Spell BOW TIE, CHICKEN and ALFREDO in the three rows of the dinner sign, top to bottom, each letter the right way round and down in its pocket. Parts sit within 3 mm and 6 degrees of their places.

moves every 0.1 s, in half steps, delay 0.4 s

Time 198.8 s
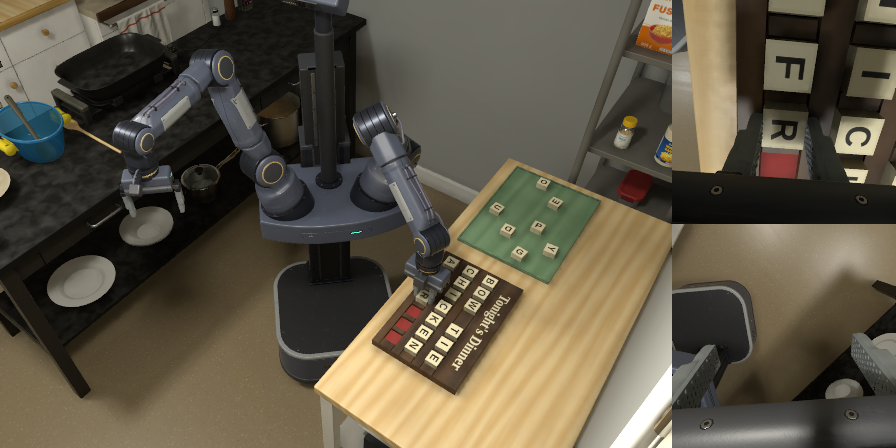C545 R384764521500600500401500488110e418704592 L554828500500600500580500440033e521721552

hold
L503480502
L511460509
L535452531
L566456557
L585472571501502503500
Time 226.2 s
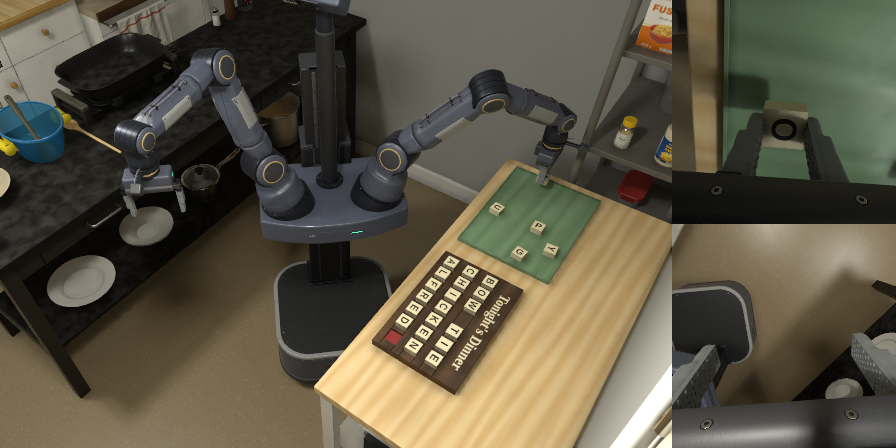C545 R384763521500600500401500488110e418704592 L656818607501600500446501416033e592718588

L408500398499468502500
L409498399499468502500
L408498398499468502500
L408498398499468502500
L410500398500466500500
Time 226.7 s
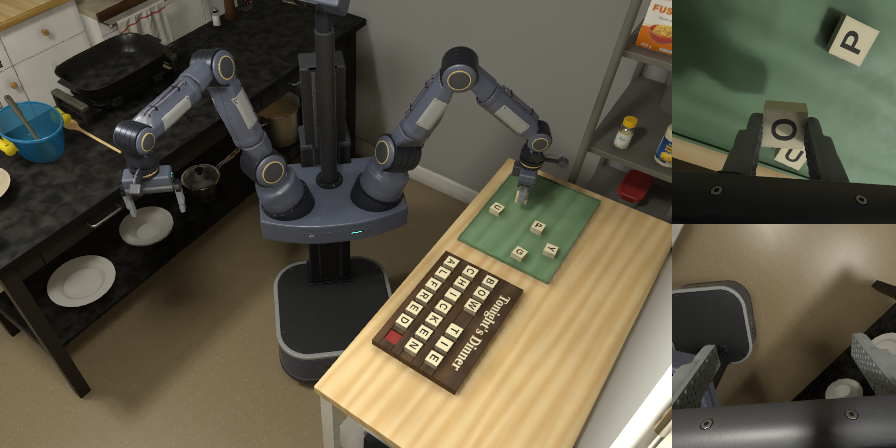C545 R384763521500600500401500488110e418704592 L632817581500600500472500404033e574707595

L409500399500466500500
L411498400497468501500
L409498399497468501500
L411498400499468502500
L411500400499468502500
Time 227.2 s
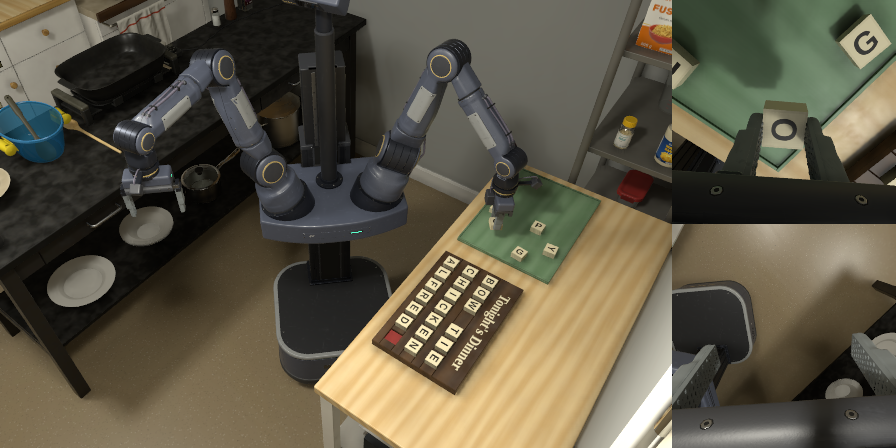C545 R384763521500600500401500488110e418704592 L609817556501600501499501400033e570705598

L411500400499468502500
L411498400499468502500
L412498403497470501500
L411500400497470501500
L413500401497468501500
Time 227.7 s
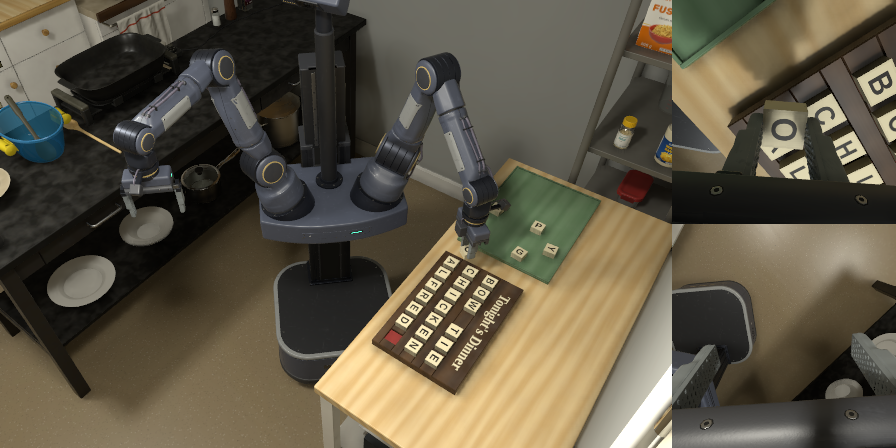C545 R384763521500600500401500488110e418704592 L584817529501600501528501404033e561705583

L409498399499468502500
L411498400499468502500
L413500401499470502500
L414500403497470501500
L425506416498472499500
